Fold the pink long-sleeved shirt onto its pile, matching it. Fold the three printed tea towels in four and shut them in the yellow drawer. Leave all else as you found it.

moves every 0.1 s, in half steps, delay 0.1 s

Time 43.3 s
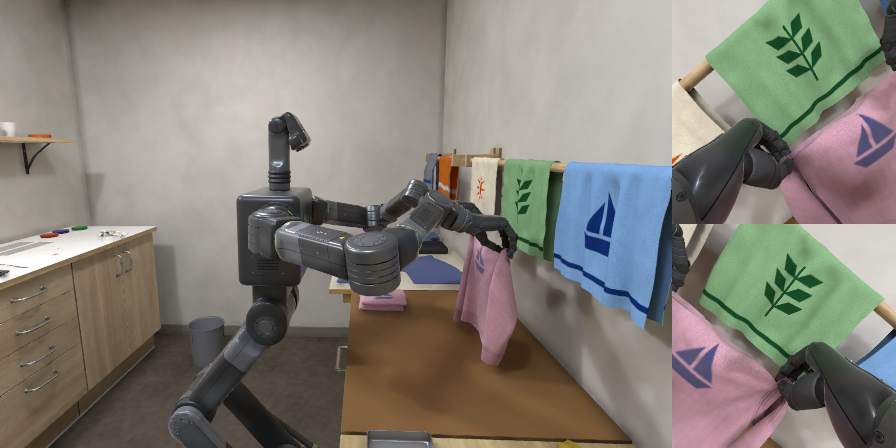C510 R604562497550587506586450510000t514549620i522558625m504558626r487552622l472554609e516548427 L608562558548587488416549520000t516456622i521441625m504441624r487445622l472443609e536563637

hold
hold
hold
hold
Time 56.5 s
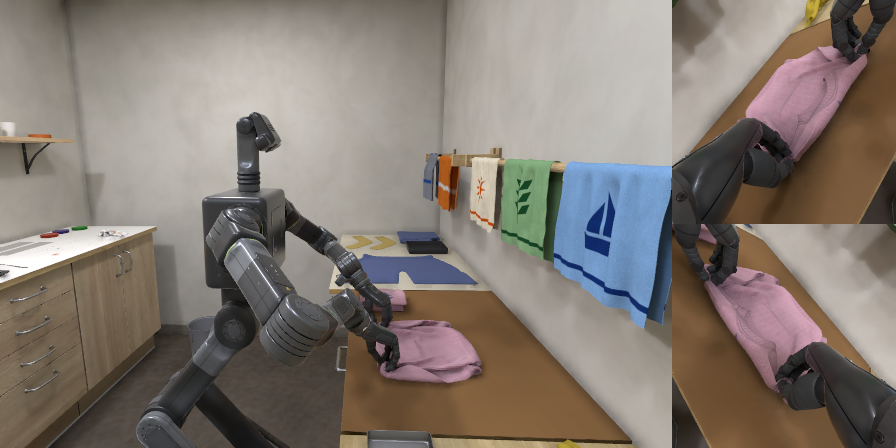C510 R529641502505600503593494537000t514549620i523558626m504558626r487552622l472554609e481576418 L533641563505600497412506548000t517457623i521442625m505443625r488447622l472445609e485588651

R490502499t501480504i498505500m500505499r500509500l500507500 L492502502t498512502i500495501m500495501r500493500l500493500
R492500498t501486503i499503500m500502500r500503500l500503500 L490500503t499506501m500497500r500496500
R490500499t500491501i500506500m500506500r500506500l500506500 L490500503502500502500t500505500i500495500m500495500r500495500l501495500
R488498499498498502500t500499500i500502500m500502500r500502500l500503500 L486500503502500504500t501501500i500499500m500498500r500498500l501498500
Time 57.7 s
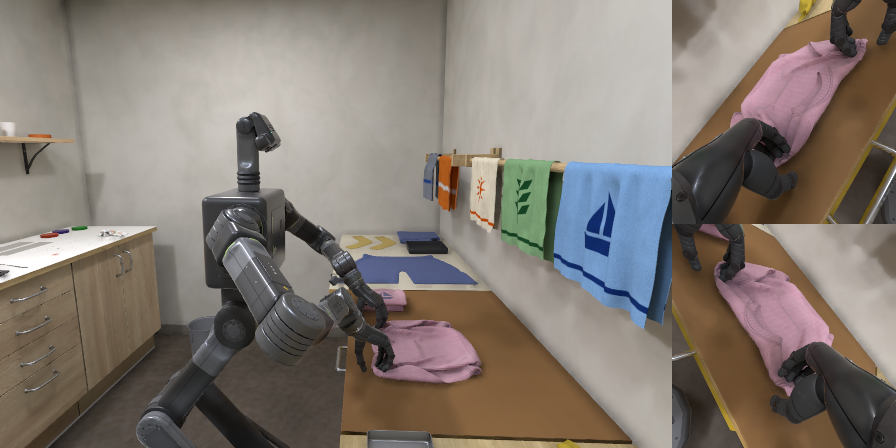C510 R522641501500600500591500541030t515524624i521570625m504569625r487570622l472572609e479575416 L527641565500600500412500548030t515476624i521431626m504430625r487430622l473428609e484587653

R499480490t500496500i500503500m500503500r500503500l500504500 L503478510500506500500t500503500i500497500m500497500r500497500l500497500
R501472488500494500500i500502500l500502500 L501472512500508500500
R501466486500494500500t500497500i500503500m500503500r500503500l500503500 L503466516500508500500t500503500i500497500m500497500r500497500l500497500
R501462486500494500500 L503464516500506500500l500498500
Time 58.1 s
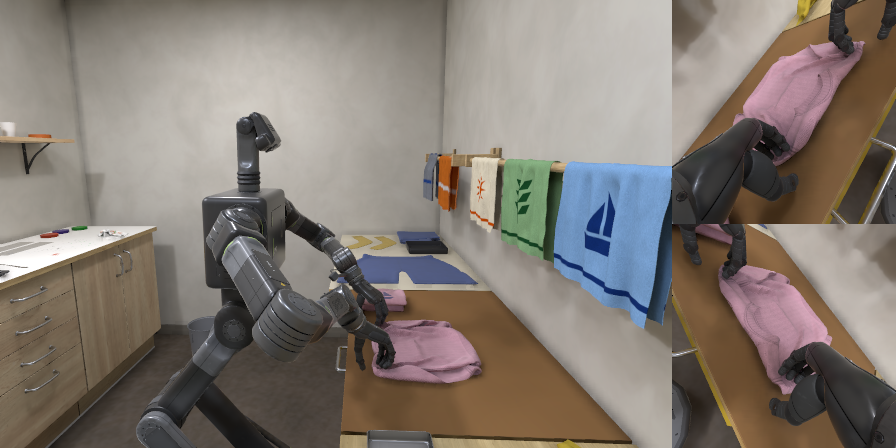C510 R522638499500600500590500544037t515521624i521573626m504573625r487573622l472575609e478572414 L527638566500600500414500551036t515479624i521428626m504427625r487427622l472425609e483584655

R501462484500496500500t500498500i500502500m500502500r500502500l500502500 L505462518500506500500t500503500i500497500m500498500r500497500l500497500e501464518
R501462482500496500500 L505462518500506500500m500498500
R503464480500496500500i500501500m500501500 L505462522500506500500r500499500l500499500
R505466480500496500500 L507464522500504502500
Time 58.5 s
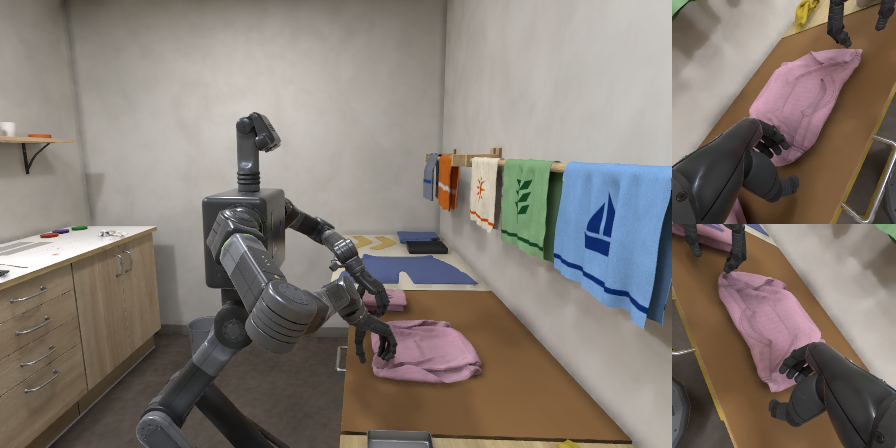C510 R523631496500600500588500547041t515519624i521575626m504575625r487576622l472578609e476566411 L528631570501600500416500555042t515481624i521424626m504425625r487424622l472422609e483578659

R507466478 L509464523500504500500
R510464473500498500500 L514464525500504500500
R514462471500498500500 L516464527500506500500
R516462469500496500500 L520462529
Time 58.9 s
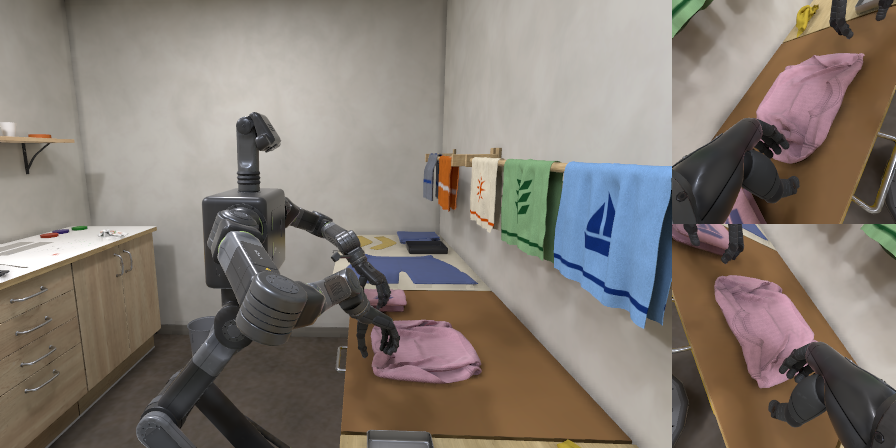C510 R524624492500600500587500549042t515518624i521576626m504576625r487576622l472578609e472561408 L529624574500600500418500557043t515482624i521424626m504424625r487424622l472422609e481572662

R518462465 L522462533500504500500
R520462463 L526460533500504500500
R522460461500498502500 L526460535500504500500
R524460461 L528460536500504500500
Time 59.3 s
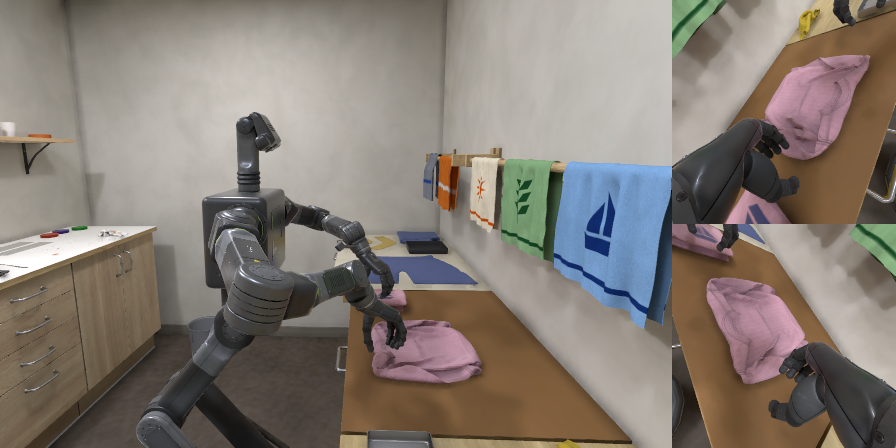C510 R527617486500600500586500550042t515518624i521576626m504576625r487576622l472578609e467556406 L533617580500600500420500560043t515482624i521424626m504424625r487424622l472422609e479566666

R526458458500496500500 L530460538500504500500
R524462461 L530462536500504500500
R516472473 L520472525
hold
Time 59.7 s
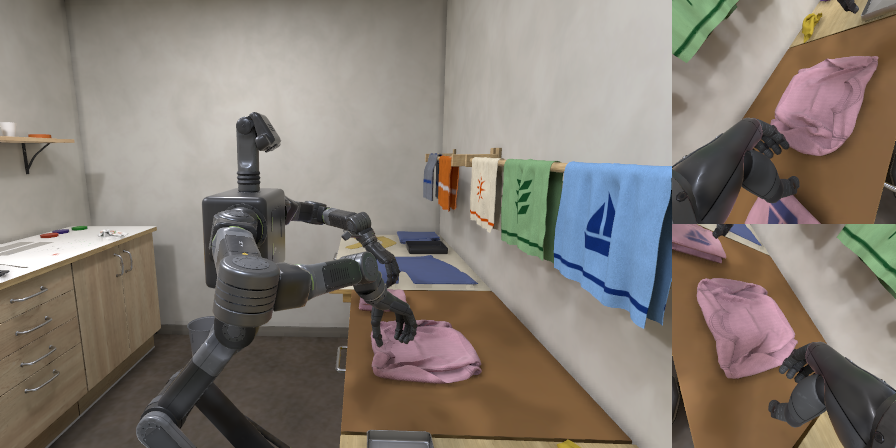C510 R532610478500600500585500552042t515518624i521576626m504576625r487576622l472578609e463552404 L539610587500600500421500562043t515482624i521424626m504424625r487424622l472422609e477561668

R500498498
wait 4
L500500500
R500498500
hold
L500500500
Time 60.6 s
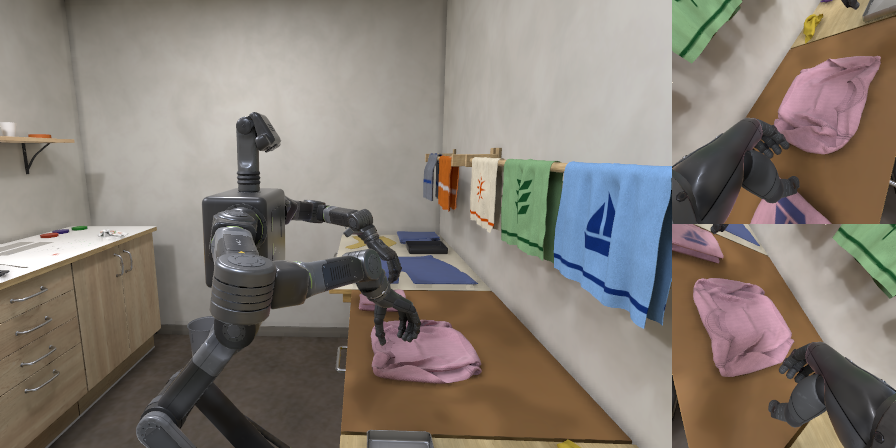C510 R533608476500600500585500552042t515518624i521576626m504576625r487576622l472578609e462551403 L540608589500600500422500562043t515482624i521424626m504424625r487424622l472422609e476560668

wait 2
L500502468502494506500t500503500i500498500m500498500r500498500l500498500
L500506436505486510500
L501508416505482512500t500504500i500496500m500496500r500496500l500496500e589538441
L503510416505480512500t500502500i499498500m500498500r500498500l500498500e586534437
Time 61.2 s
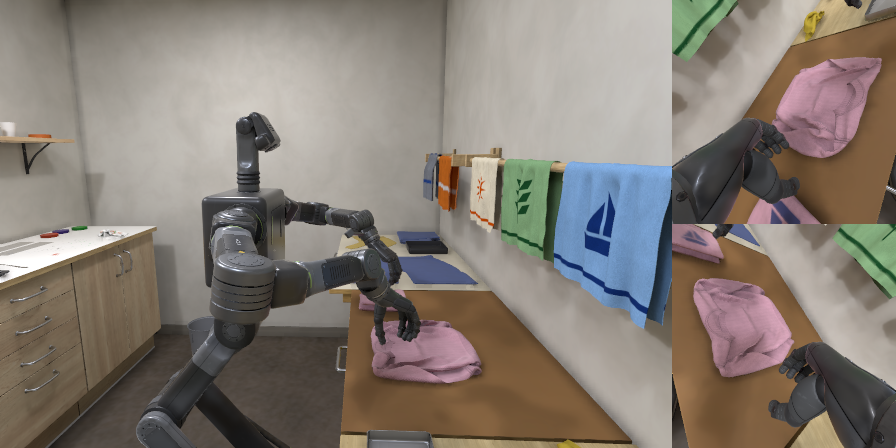C510 R533608476500600500585500552042t515518624i521576626m504576625r487576622l472578609e462551403 L540609583497600501419497559046t515484624i522423626m504423625r487422622l472420609e482563665

L503510420505480512500t500504500i499496500m500496500r500495500l500496500
L499514424507480512500t501502500i500498500m500498500r500498500l500498500
L498514428507480512500t501505500i500495500m500495500r500495500l500496500
L498516432507480512500t500502500i500498500m500498500r500498500l500498500
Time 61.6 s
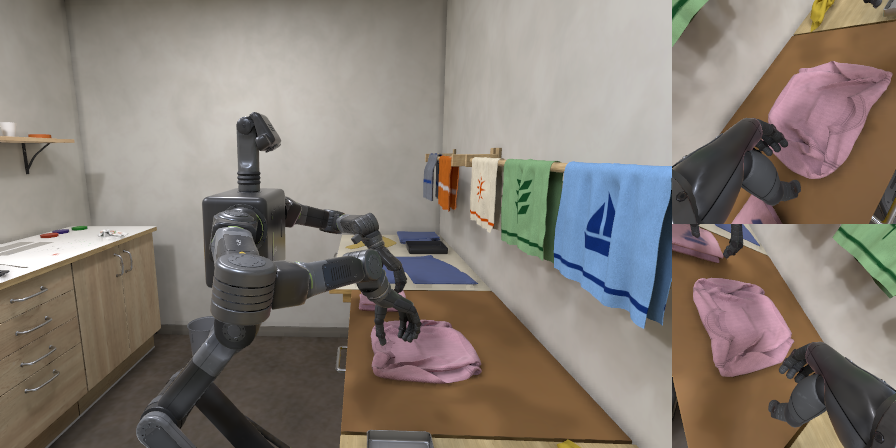C510 R533608476500600500585500552042t515518624i521576626m504576625r487576622l472578609e463551403 L540612568489599503413488548054t515487624i521419626m504419625r487418622l472416609e497569652

L498516436505480512500t500505500i500495500m500495500r500495500l501497500
L498518438505482512500t500503500i500498500m500498500r500498500l500498500
L499518442505482512500t500506500i500495500m500495500r500495500l500496499
L499518446505480512500t500503500i500498500m500498500r500498500l500497500
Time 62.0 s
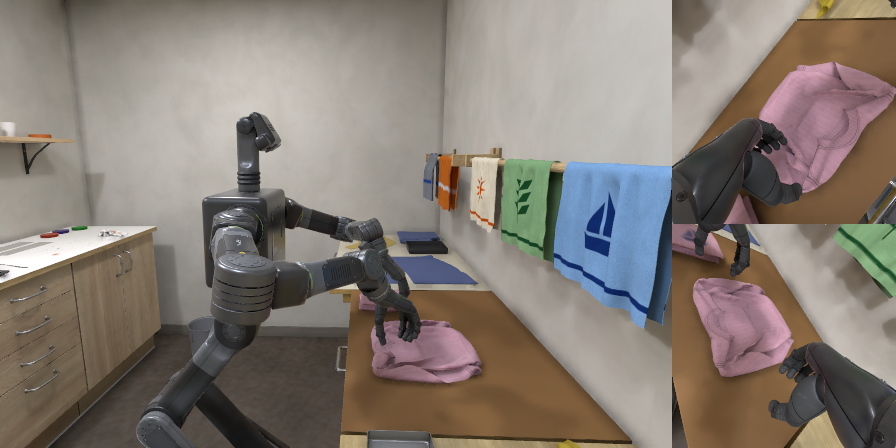C510 R533608476500600500585500552042t515518624i521576626m504576625r487576622l472578609e463551403 L540615555480598505409480536062t515492624i521414626m504414625r487414622l473412609e508574638

L499520452505480512500t500505500i500495500m500494500r500494500l500495499
L497520454507480512500t500503500m500497500r500497500l500498500
L498522458507482512500t500505500i500494499m500495500r500495500l500496498
L498522460505482510500t500503500i500497499l500498499
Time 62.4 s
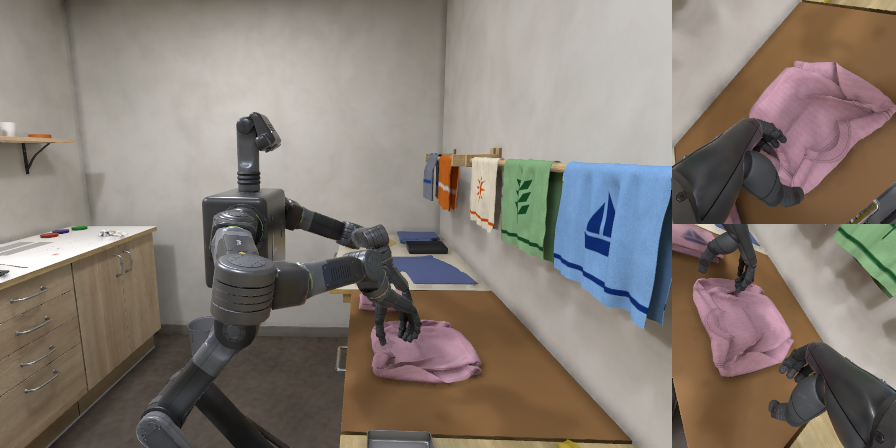C510 R533608476500600500585500552042t515518624i521576626m504576625r487576622l472578609e463551403 L539619544470595506407470521073t515497624i521409626m504409625r487409622l472408608e515578622

L498526464502488508500t500504500i500497500m500496500r500496500l500496498e511508457
L496528466i500498500l500499500
L496530470t500503500i500498500m500498500r500498500l500499500
L494534470t500502500i500498500m500498500r500498500l500498499
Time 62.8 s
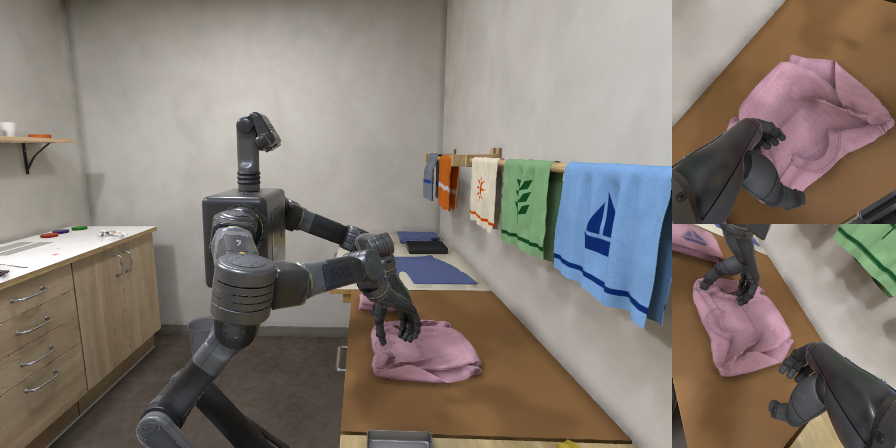C510 R533608476500600500585500552042t515518624i521576626m504576625r487576622l472578609e463551403 L539624538465594505407465514081t515501624i521405625m504405625r487405622l472404606e517580616

L492534472t500502500i500498500
L493534476t500502500i500498500m500497500r500498500l500497499
L493530482
L491528490
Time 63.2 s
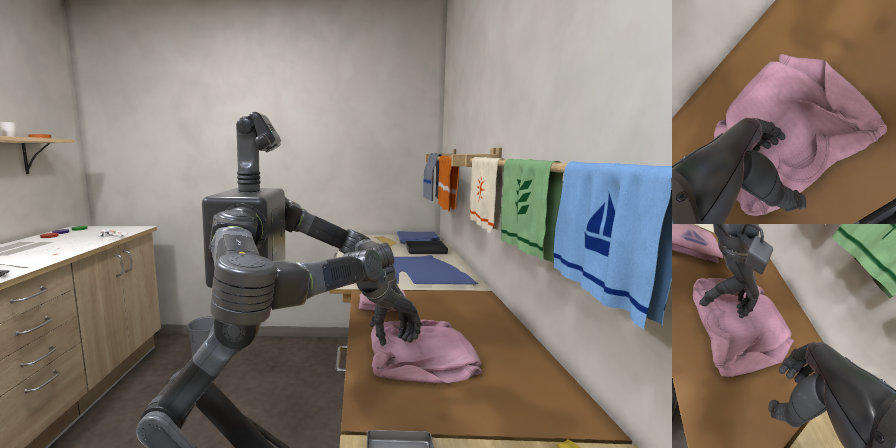C510 R533608476500600500585500552042t515518624i521576626m504576625r487576622l472578609e463551403 L538631532465594505407465514086t515504624i521403625m504403625r487403622l473404607e516583611

L488522495
L484518499
L480512501
L476510503
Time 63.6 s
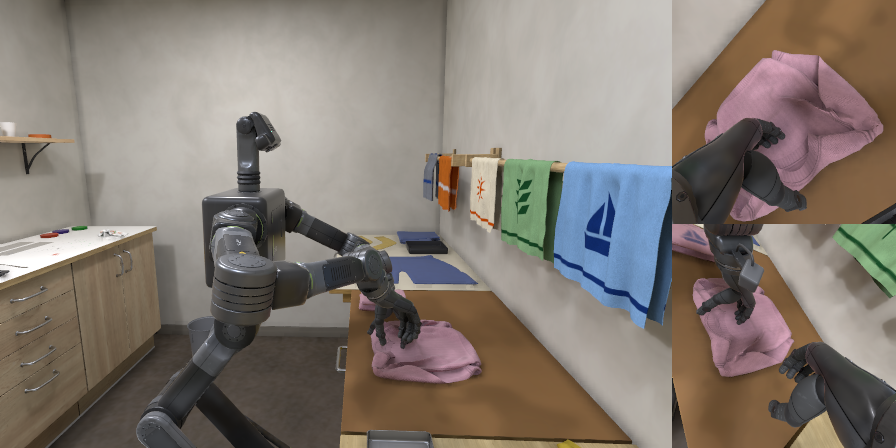C510 R533608476500600500585500552042t515518624i521576626m504576625r487576622l472578609e463551403 L536635530466594505407465514088t515505624i521402625m504402625r487402622l472401605e515586610

L476504503
L474500504
L474498504
L472498504
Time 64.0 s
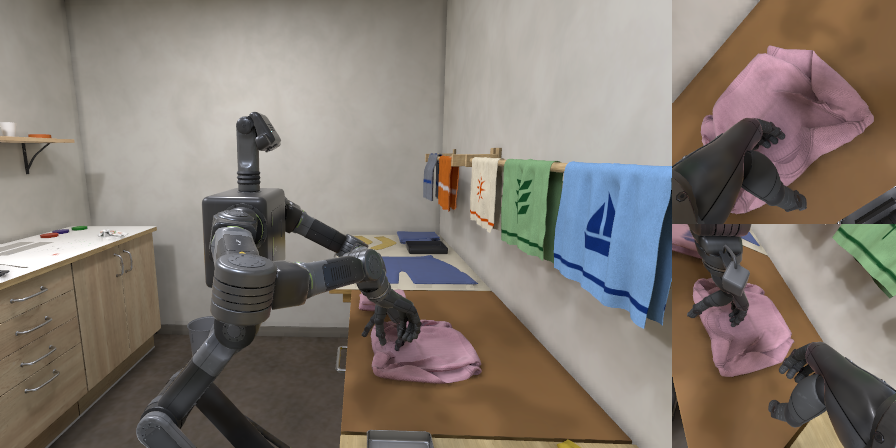C510 R533608476500600500585500552042t515518624i521576626m504576625r487576622l472578609e463551403 L532637531466594505407465514088t515505624i521402625m504402625r487402622l472401605e514588611

L470498504
L470498504
L470500504
L470500504
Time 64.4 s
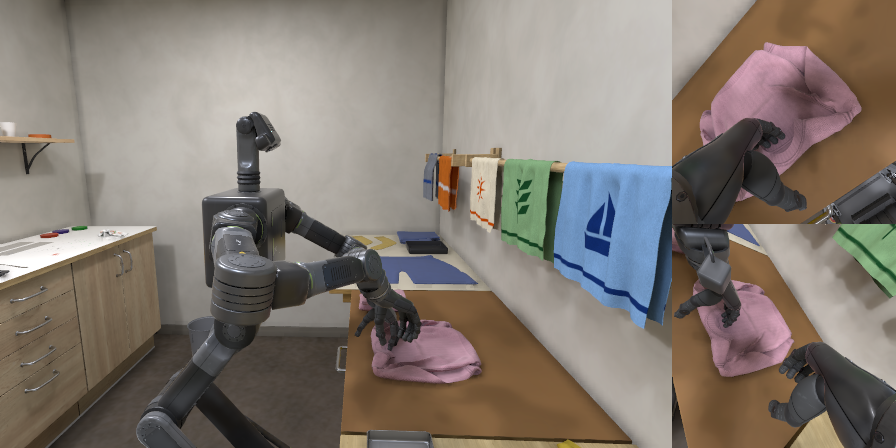C510 R533608476500600500585500552042t515518624i521576626m504576625r487576622l472578609e463551403 L526637531466594505407465514088t515505624i521402625m504402625r487402622l472401605e513589611

L468500504e498502502
L468498504
L470498504
L472498504
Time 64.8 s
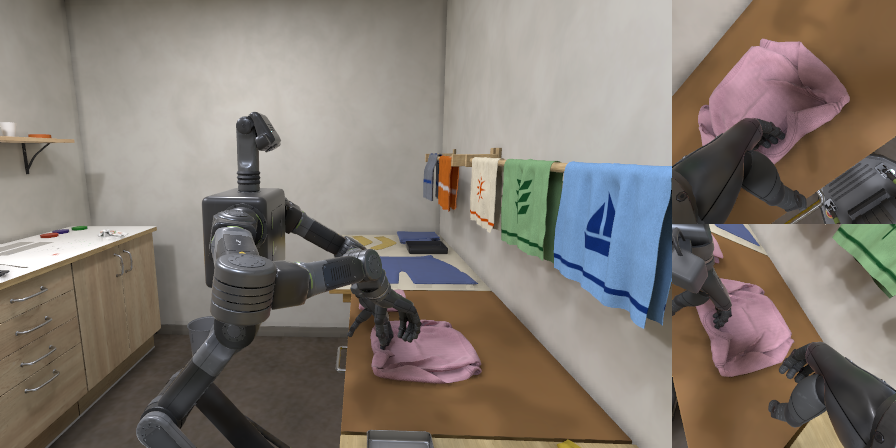C510 R533608476500600500585500552042t515518624i521576626m504576625r487576622l472578609e463551403 L520637531466594505407466514088t515505624i521402625m504402625r487402622l472401605e512590612

L480498503
hold
hold
hold
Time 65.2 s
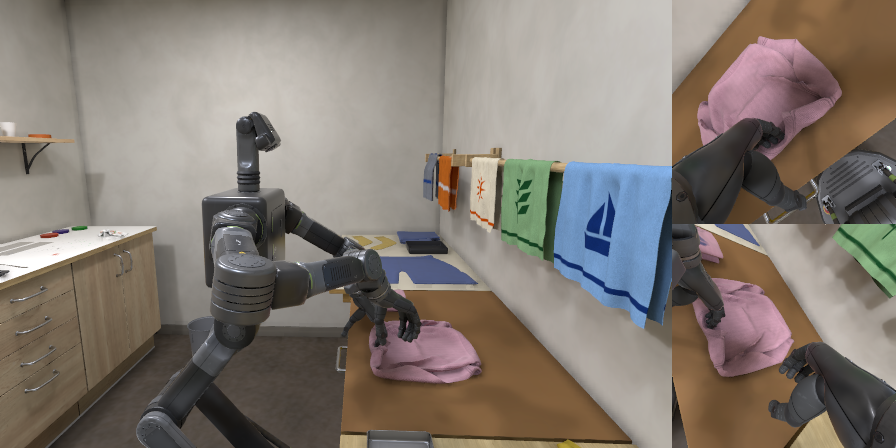C510 R533608476500600500585500552042t515518624i521576626m504576625r487576622l472578609e463551403 L517637532466594505407465514088t515505624i521402625m504402625r487402622l472401605e511591612

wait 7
L490498505
L482498505
L474498504
L474498504
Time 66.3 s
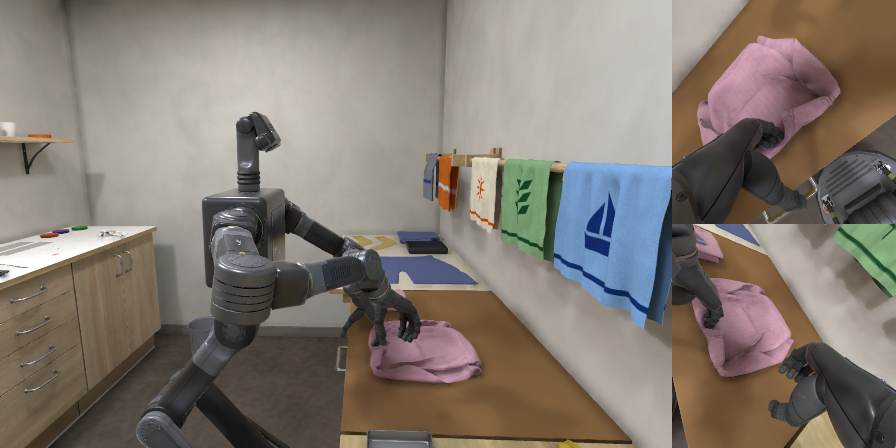C510 R533608476500600500585500552042t515518624i521576626m504576625r487576622l472578609e463551403 L516637532466594505407465514088t515505624i521402625m504402625r487402622l472401605e511591612

L474498504
L476500503
L476500503
L476500501
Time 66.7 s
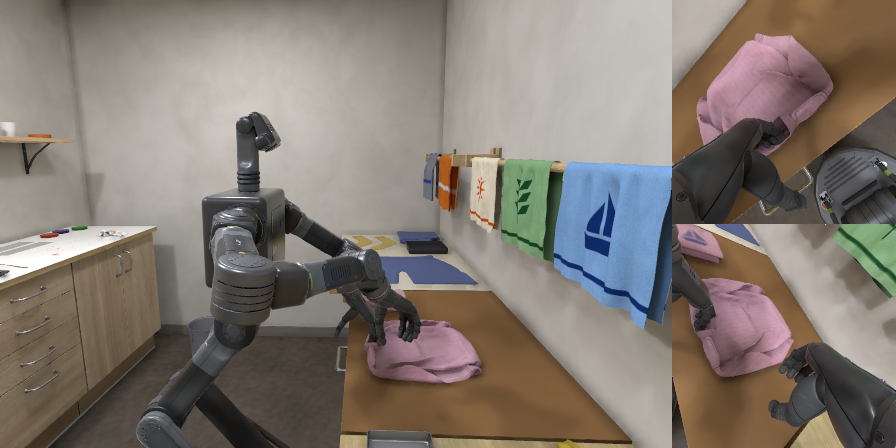C510 R533608476500600500585500552042t515518624i521576626m504576625r487576622l472578609e463551403 L511637532466594505407465514088t515505624i521402625m504402625r487402622l472401605e510592612

L476498503
L476498503
L474498504
L474500504
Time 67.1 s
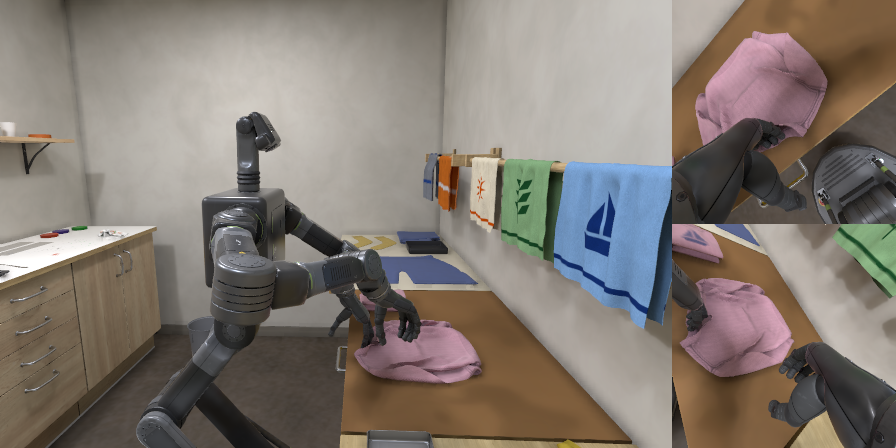C510 R533608476500600500585500552042t515518624i521576626m504576625r487576622l472578609e463551403 L507637532466594505407465514088t515505624i521402625m504402625r487402622l472401605e509594612

L476500503
L476500503e500502496
L476498503
L478498503
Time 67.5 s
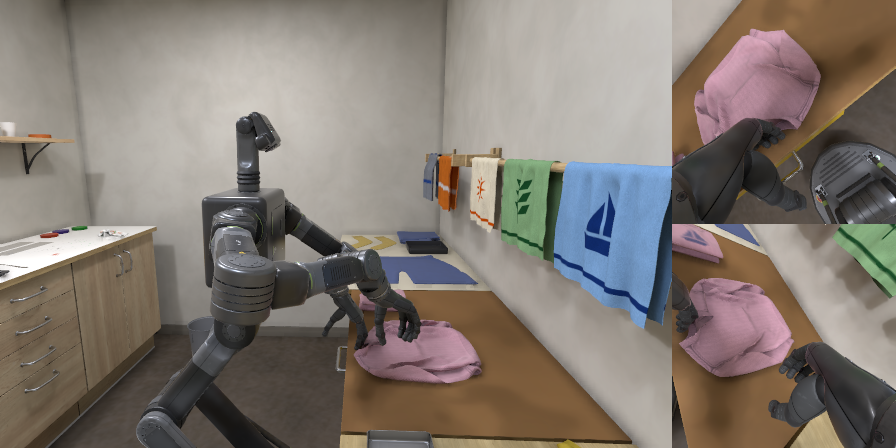C510 R533608476500600500585500552042t515518624i521576626m504576625r487576622l472578609e463551403 L502637533466594505407465514088t515505624i521402625m504402625r487402622l472401605e508595611

L484498503
hold
hold
hold
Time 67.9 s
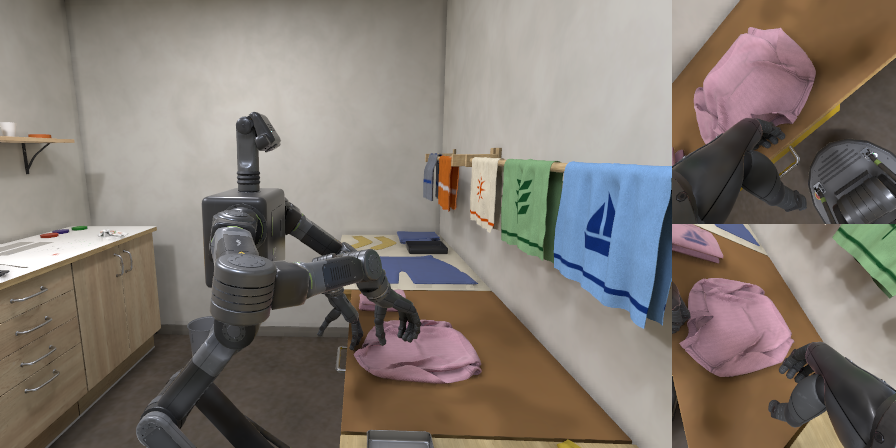C510 R533608476500600500585500552042t515518624i521576626m504576625r487576622l472578609e463551403 L499637533466594505407465514088t515505624i521402625m504402625r487402622l472401605e508596611

L502484502
L504468504e520476497
L508460508e530458500
L511464509500500498500e534448504
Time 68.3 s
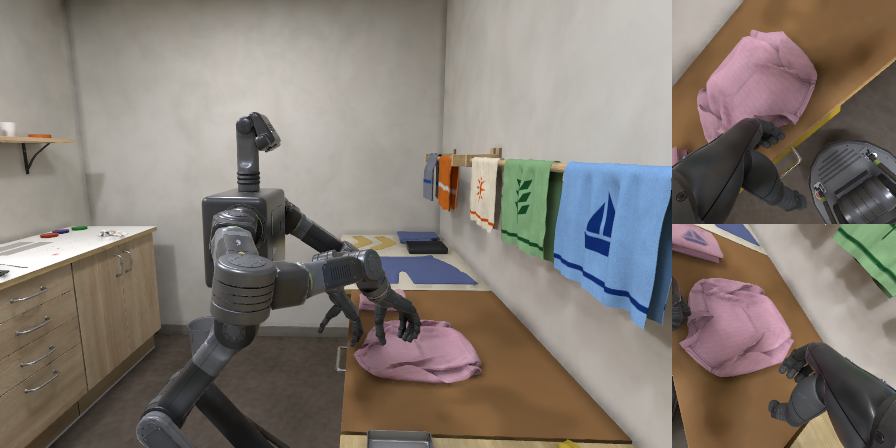C510 R533608476500600500585500552042t515518624i521576626m504576625r487576622l472578609e463551403 L499633533466594505407465514088t515505624i521402625m504402625r487402622l472401605e509594611

L515470511e529452508
L517476511e521462511
L523484515e511472517
L531490516
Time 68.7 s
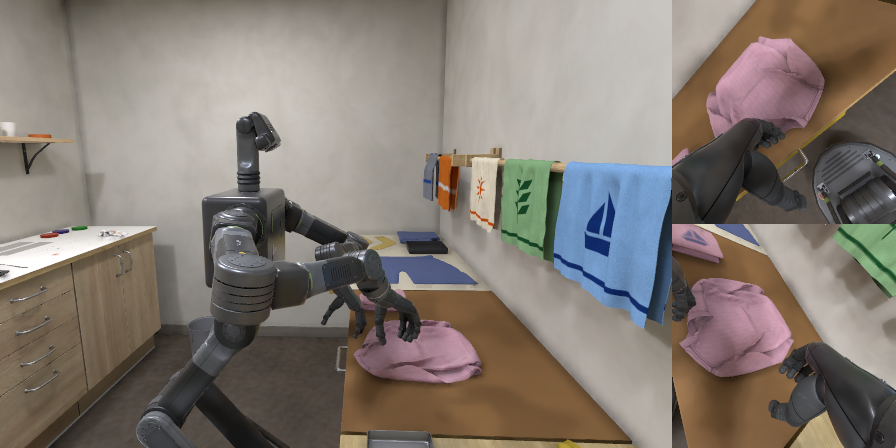C510 R533608476500600500585500552042t515518624i521576626m504576625r487576622l472578609e463551403 L502628535467594505407466514088t515505624i521402625m504402625r487402622l472401605e515586612

L543494519
L553494523
L560494525
L560496525
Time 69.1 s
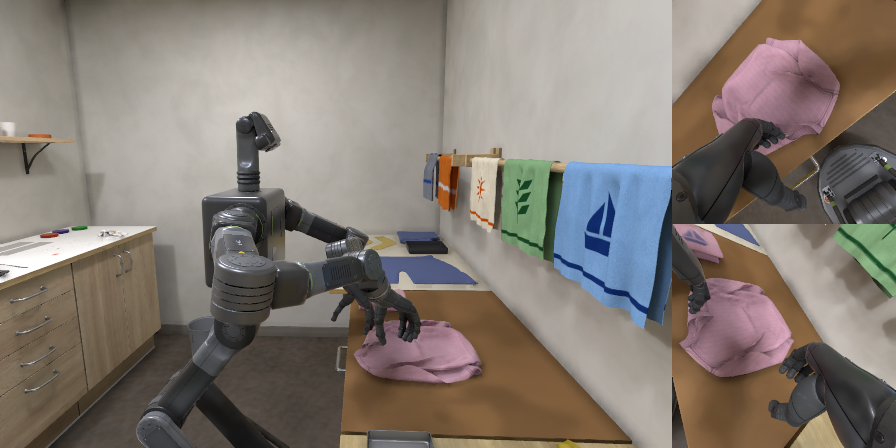C510 R533608476500600500585500552042t515518624i521576626m504576625r487576622l472578609e463551403 L511627538466594505407466514088t515505624i521402625m504402625r487402622l472401605e515582617

L555496521
L549498515
L539504512
L533510508
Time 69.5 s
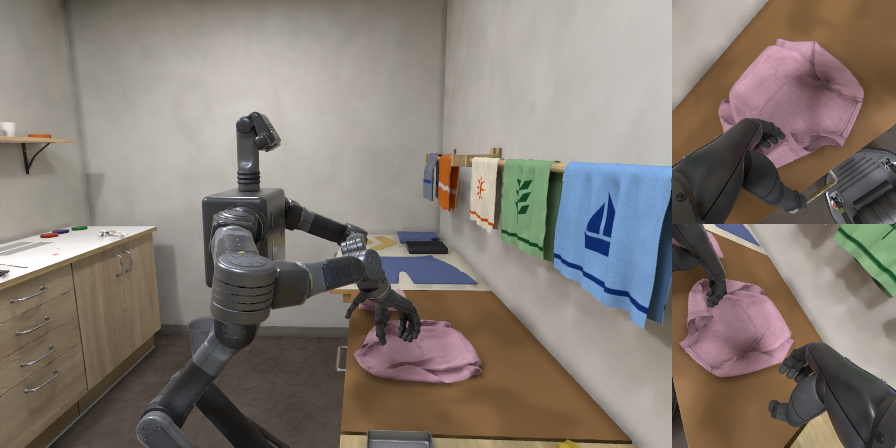C510 R533608476500600500585500552042t515518624i521576626m504576625r487576622l472578609e463551403 L521627542466594505407466514088t515505624i521402625m504402625r487402622l472401605e515579622

L528520506
L524526507
L518530507e496504504
L512528505e498504504
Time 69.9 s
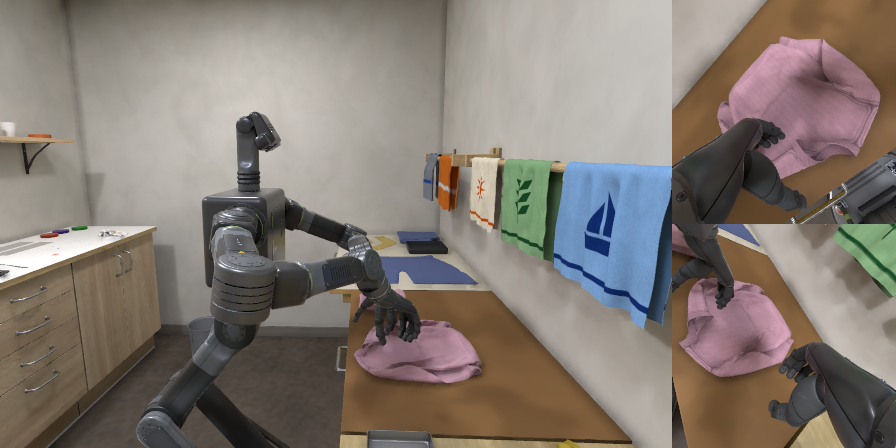C510 R533608476500600500585500552042t515518624i521576626m504576625r487576622l472578609e463551403 L527631543466594505407466514088t515505624i521402625m504402625r487402622l472401605e514579623

L504524504
L496520502
L488516503
L482512503
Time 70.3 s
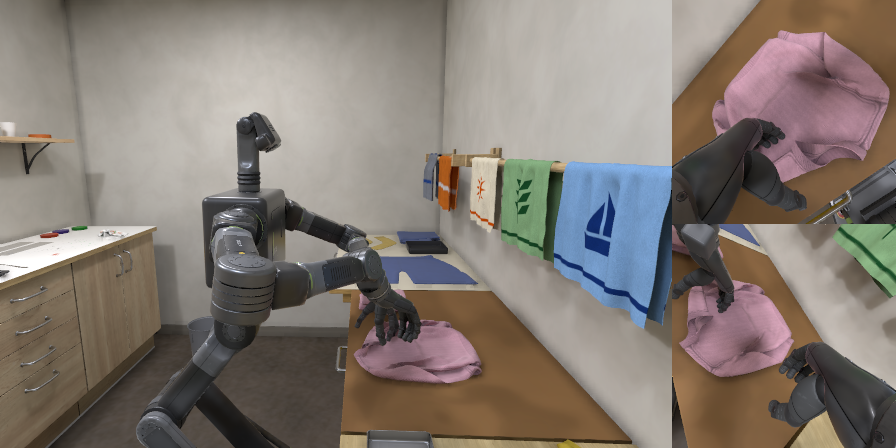C510 R533608476500600500585500552042t515518624i521576626m504576625r487576622l472578609e463551403 L527636543466594505407466514088t515505624i521402625m504402625r487402622l472401605e514580624

L480506503
L480502503
L478500503
L476498503
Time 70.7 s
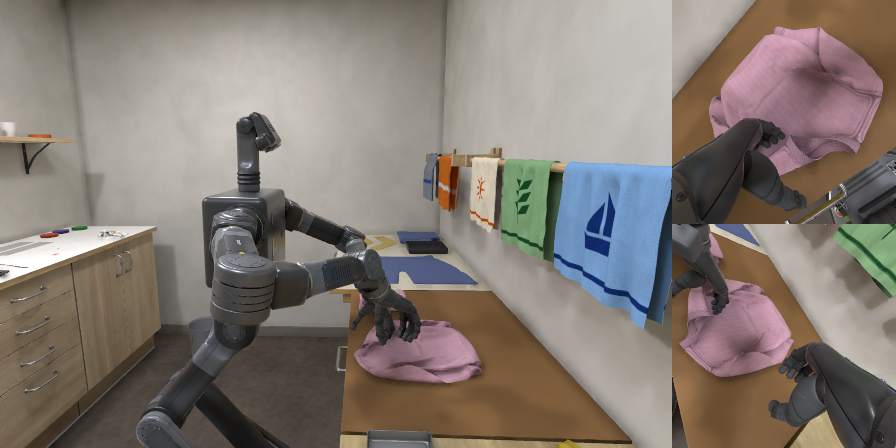C510 R533608476500600500585500552042t515518624i521576626m504576625r487576622l472578609e462551403 L524637543467594505407466514088t515505624i521402625m504402625r487402622l472401605e513582624

L474498504
L474498504
L472500504
L470498504
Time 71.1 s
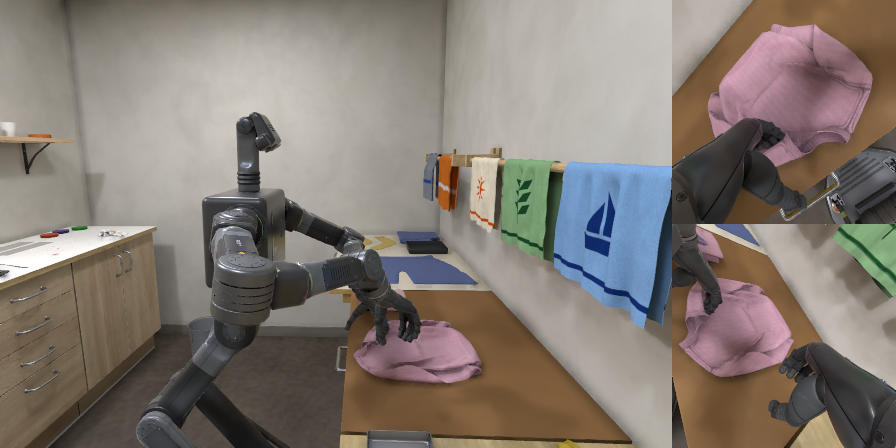C510 R533608476500600500585500552042t515518624i521576626m504576625r487576622l472578609e463551403 L519637543467594505407466514088t515505624i521402625m504402625r487402622l472401605e512583624

L470498506
L470498506
L470500504
L468500504
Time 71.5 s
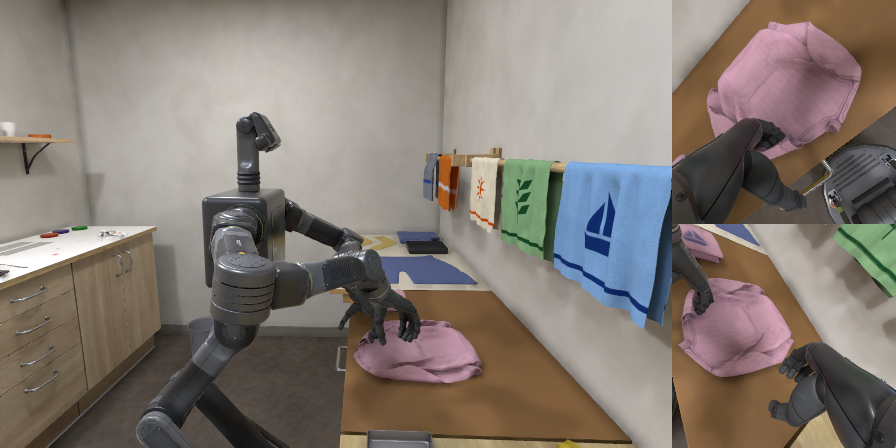C510 R533608476500600500585500552042t515518624i521576626m504576625r487576622l472578609e463551403 L514637544467594505407466514088t515505624i521402625m504402625r487402622l472401605e511584625

L468500504
L470498504e498502500
L472498506e498500500
L472498506
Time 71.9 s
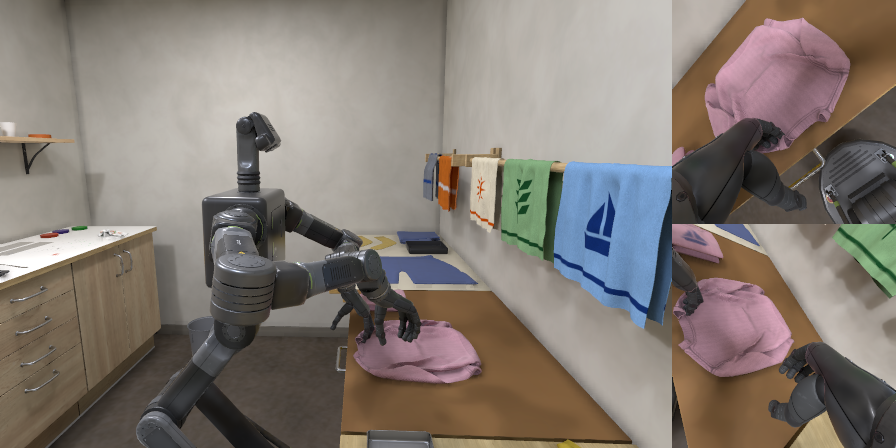C510 R533608476500600500585500552042t515518624i521576626m504576625r487576622l472578609e463551403 L508637544467594505407466514088t515505624i521402625m504402625r487402622l472401605e510586625

L474500506
L474500504
L478498503
L480498505
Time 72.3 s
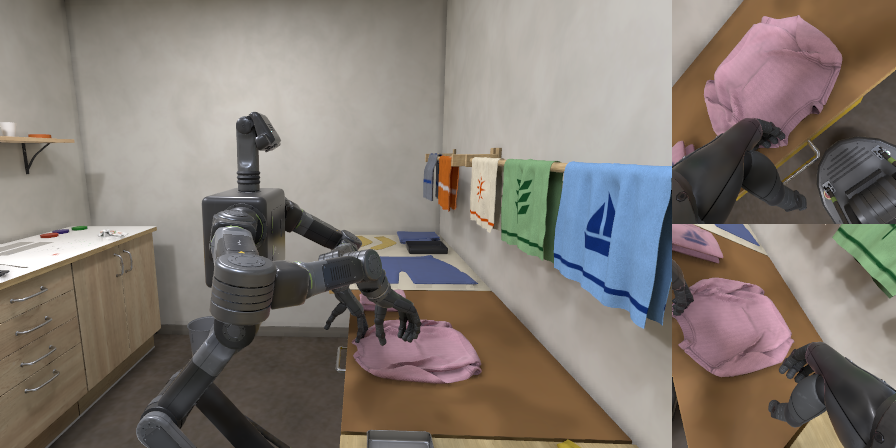C510 R533608476500600500585500552042t515518624i521576626m504576625r487576622l472578609e463551403 L503637545467594505407466514088t515505624i521402625m504401625r487402622l472401605e509587625

L482498505
L484498505
L488492507
L490484509
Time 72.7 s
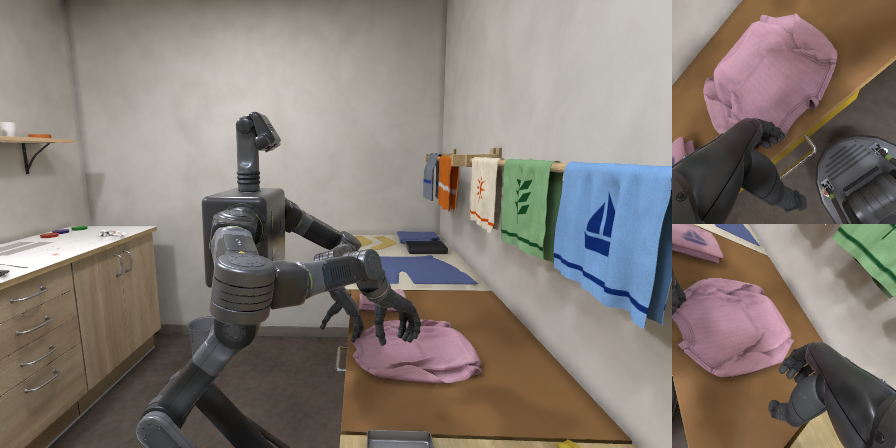C510 R533608476500600500585500552042t515518624i521576626m504576625r487576622l472578609e463551403 L500637546467594505407466514088t515505624i521402625m504401625r487402622l472401605e508588625

L491472513
L493464512
L495460514
L497462516i500501500r500501500
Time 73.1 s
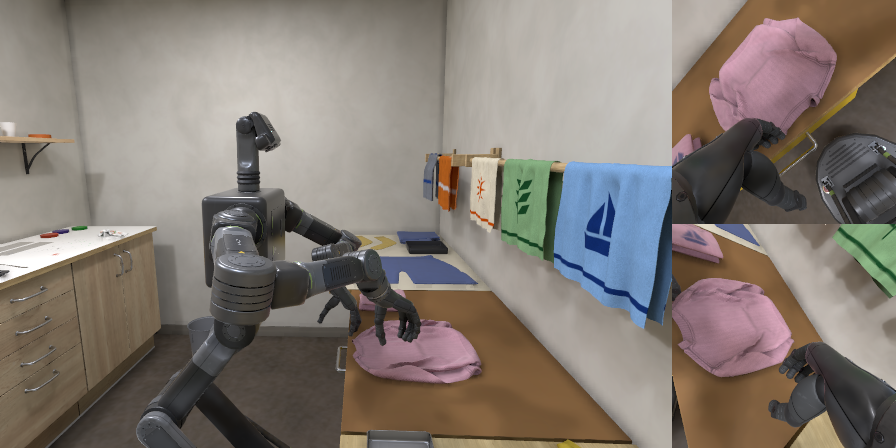C510 R533608476500600500585500552042t515518624i521576626m504576625r487576622l472578609e463551403 L499632547467594505407466514088t515505624i521402625m504401625r487402622l472401605e509587626

L499468518498508498500t500495501i500503501m500501500r500506500l500505502
L501472520496516496500t500498500i500502500m500502500r500501500l500499500e502472526
L505476520496520492500t500498500m500501500r501500500l500501501e500468534
L507476522496522492500t500494501i500503500m500502500r500500499l500501500
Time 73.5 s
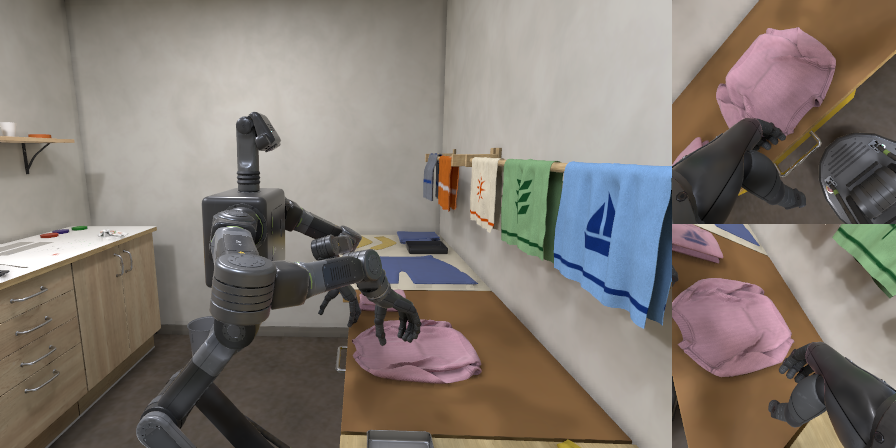C510 R533608476500600500585500552042t515518624i521576626m504576625r487576622l472578609e463551403 L499626551469595506407468521083t515502625i521405626m504403625r487405622l472403606e509583629

L511478523496522492500t500501500i500499500m501500500r500501500
L513480523496520494500t500497500i500502500m500502500r500502500l500502501
L513486517496516496500t500502499m500502500
Li500501500m500501500
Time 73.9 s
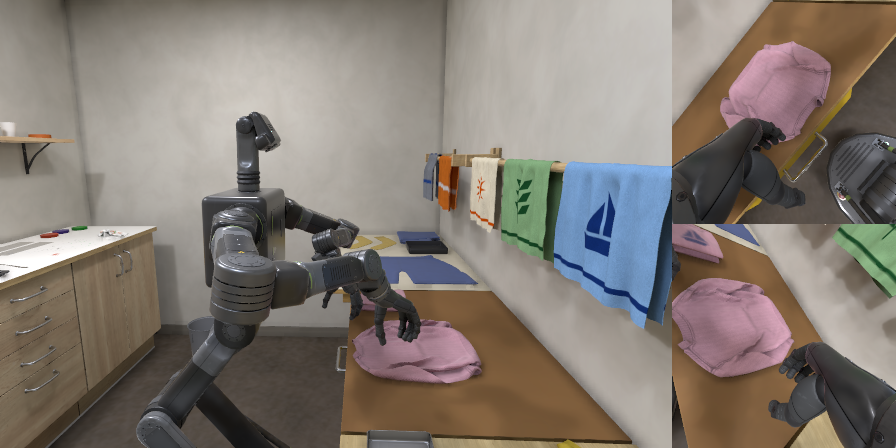C510 R533608476500600500585500552042t515518624i521576626m504576625r487576622l472578609e463551403 L501622555474596507410473534080t515500625i521406626m504404625r487406622l473407608e508577637

Lt500494500i500504500m500503500r500501500
L500498502t500499500i500501500m500501500
Lt500494500i500504500m500502500
Lt500502500i500498500
hold
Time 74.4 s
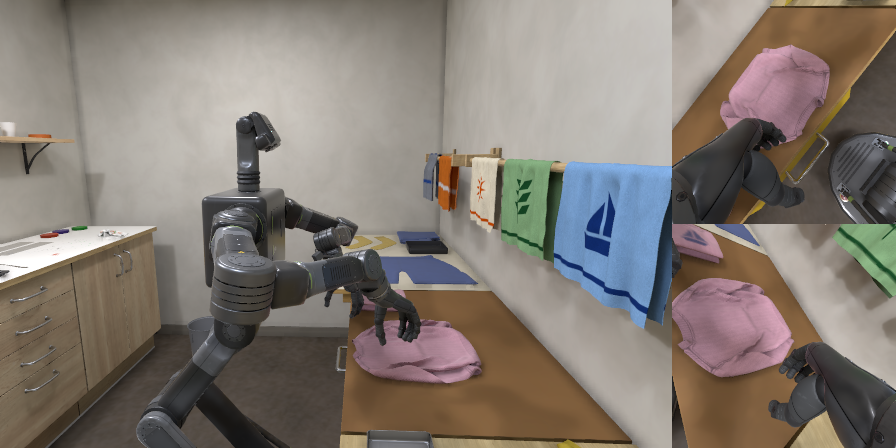C510 R533608476500600500585500552042t515518624i521576626m504576625r487576622l472578609e463551403 L502622555475596507411474536073t515496625i521410626m504406625r488407622l472406607e507576639

L506498504500502498500t500502500i500499500m500501500r500501500
L516494507500504496500m500501500
L531492514498508494500t500499500r500502500l500501500
L543490519498512492500t500494500i500503500m500502500
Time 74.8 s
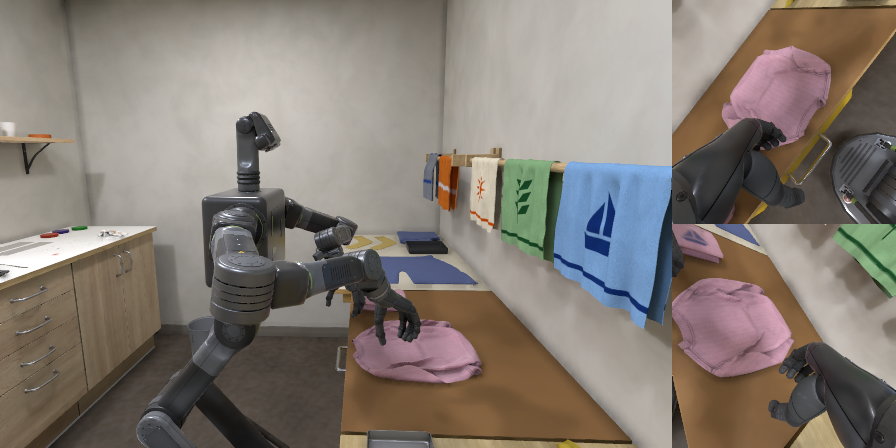C510 R533608476500600500585500552042t515518624i521576626m504576625r487576622l472578609e463551403 L504621556476597507411475538075t515498625i521408626m504407625r488407622l472406607e506575640

L553488523497516490500t500501500i500499500m500501500r500503500l500502501
L564486526497518488500t500497500i500502500m500502500r500502500
L572486528497520488500t500500499m500502500l500503501
L574488530495520488500t500499500i500501500m500501500r500502500
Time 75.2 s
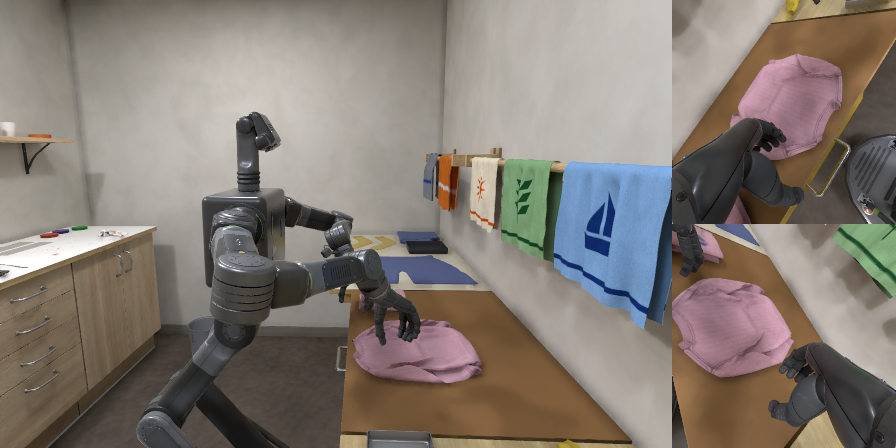C510 R533608476500600500585500552042t515518624i521576626m504576625r487576622l472578609e463551403 L515619560483598508414482548071t515496625i521410626m504409625r488410622l472408608e503570647

L576490528495524488500t500494500i500503500m500503500r500503500l500502501
L576490528493526490500t500499500i500499500m500501500r500502500
L578490527492528492500t500495500i500502500m500501500r500502500l500502500e480470527
L578492527492528494500t500500499m500502500
